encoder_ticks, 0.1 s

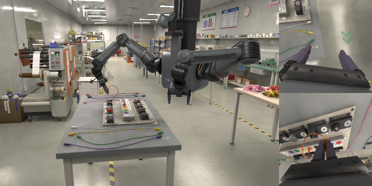R joints -18 131 -39 93 -47 54 -48, 222 -635 968, -30 27 -91, -65 -76 -1, 13. L joints 129 52 -116 127 -68 50 -156, 307 182 1068, -41 -28 -87, -57 82 0, 94. Torso joints 377. Base. Camera 1284 850 1408, -68 -69 -24, -71 70 1
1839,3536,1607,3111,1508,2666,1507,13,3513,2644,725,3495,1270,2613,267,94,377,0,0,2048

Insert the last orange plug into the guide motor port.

1727,3540,1655,3080,1507,2709,1466,0,3513,2645,725,3496,1270,2613,268,94,377,0,0,2048
